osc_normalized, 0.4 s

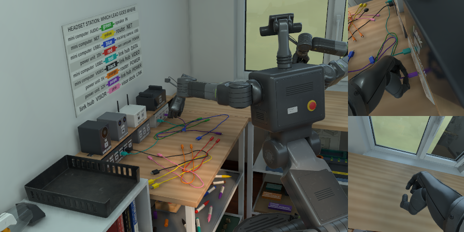R 398 -337 268, 35 21 -91, 52 -86 0, 6, tips 17 32 107, 18 62 108, 7 43 74, -10 40 66, -21 39 60. L 655 294 28, 44 11 -89, 71 -65 28, 0, tips 15 -38 107, 19 -53 109, 6 -44 68, -10 -41 60, -21 -40 55. Base. Camera -1319 1108 907, 85 -36 -38, -41 -91 -6

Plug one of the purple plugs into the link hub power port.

[0.000, 0.000, 0.000, 0.000, 0.000, 0.000, 0.86, 0.000, 0.000, 0.000, 0.000, 0.000, 0.000, 0.000, 0.000, 0.000, 0.000, 0.000, 0.000, 0.000, 0.000, 0.000, 0.015, 0.029, 0.003, 0.016, -0.012, -0.003, 0.99, 0.000, -0.029, -0.025, 0.003, 0.027, -0.027, 0.000, 0.000, -0.007, 0.000, 0.000, 0.000, 0.000, 0.000, 0.000, 0.000, 0.000, 0.000]
